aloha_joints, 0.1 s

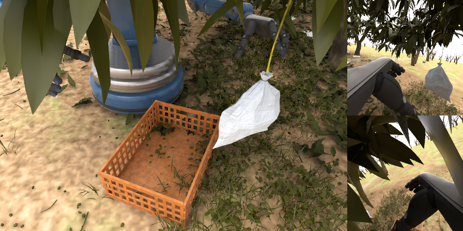R joints 24 45 -40 108 31 -27 90, 768 -128 597, 28 84 -46, 96 -29 5, 136, tips 21 -15 175, 30 148 177, 6 149 178, -18 150 173, -40 147 146. L joints -25 16 28 119 37 -22 37, 587 526 536, 77 -31 -55, -57 -71 -40, 136, tips 21 15 175, 30 -148 177, 6 -149 178, -18 -150 173, -40 -147 146. Torso joints 74. Camera 1438 125 956, -76 6 -64, 9 100 -1
[-0.445, 0.285, 0.481, 2.072, 0.648, -0.387, 0.640, 1.00, 0.021, 0.015, 0.175, 0.030, -0.148, 0.177, 0.006, -0.149, 0.178, -0.018, -0.150, 0.173, -0.040, -0.147, 0.146, 0.414, 0.792, -0.696, 1.891, 0.538, -0.467, 1.566, 1.00, 0.021, -0.015, 0.175, 0.030, 0.148, 0.177, 0.006, 0.149, 0.178, -0.018, 0.150, 0.173, -0.040, 0.147, 0.146, 0.074]

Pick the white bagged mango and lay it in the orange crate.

[-0.443, 0.284, 0.487, 2.081, 0.647, -0.399, 0.643, 1.00, 0.021, 0.015, 0.175, 0.030, -0.148, 0.177, 0.006, -0.149, 0.178, -0.018, -0.150, 0.173, -0.040, -0.147, 0.146, 0.420, 0.794, -0.694, 1.897, 0.544, -0.476, 1.566, 1.00, 0.021, -0.015, 0.175, 0.030, 0.148, 0.177, 0.006, 0.149, 0.178, -0.018, 0.150, 0.173, -0.040, 0.147, 0.146, 0.049]
